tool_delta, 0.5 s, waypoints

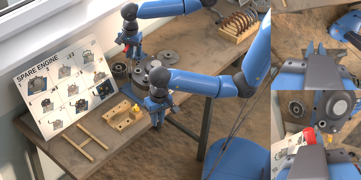R -25 1203 1464, 0 100 0, 93 0 -36, 10. L 80 1215 1090, 0 100 0, 88 0 47, 19. Base. Camera 1402, 0 70 72, 100 0 0

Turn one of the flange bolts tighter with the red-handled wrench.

R500500495500500497491 L500500500500500501500 B500500500
